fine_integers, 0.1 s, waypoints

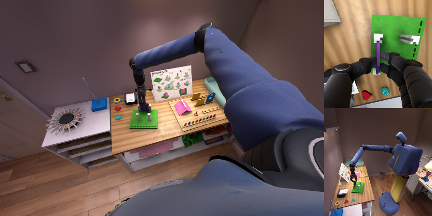R 830 -144 154, -4 1 -100, -92 39 4, 1, tips 0 -12 176, 15 11 178, -15 12 177. Base. Head -22 50. Camera 131 -34 908, 59 -24 -77, -37 -93 0
83000,-14435,15356,17138,-25952,-491,78,0,-1208,17595,1517,1078,17780,-1517,1162,17746,0,0,0,-3824,8719

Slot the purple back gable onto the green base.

83017,-14421,15137,17242,-25859,-560,693,0,-1600,17627,1517,1447,17797,-1517,1539,17770,-24,25,2,-3776,8649
